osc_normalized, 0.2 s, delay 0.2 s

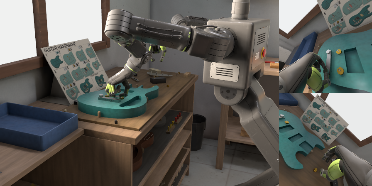R 482 -177 185, 0 0 -100, 96 28 0, 27, tips 15 26 124, 24 68 125, 6 68 125, -10 40 66, -21 39 60. L 460 201 72, -1 0 -100, -78 -62 0, 5, tips 17 -32 106, 18 -61 108, 6 -43 66, -9 -40 59, -21 -40 54. Base. Camera -333 1240 496, 52 -80 -29, -84 -55 1

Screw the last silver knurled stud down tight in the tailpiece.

[0.000, 0.002, 0.000, 0.000, 0.000, 0.000, 0.43, 0.000, 0.000, 0.000, 0.000, 0.000, 0.000, 0.000, 0.000, 0.000, 0.000, 0.000, 0.000, 0.000, 0.000, 0.000, 0.001, 0.001, -0.001, 0.005, 0.008, -0.593, 1.00, 0.000, 0.000, 0.000, 0.000, 0.000, 0.000, 0.000, -0.007, -0.009, 0.000, -0.006, -0.002, -0.002, -0.005, -0.011, 0.000, 0.000, 0.000]
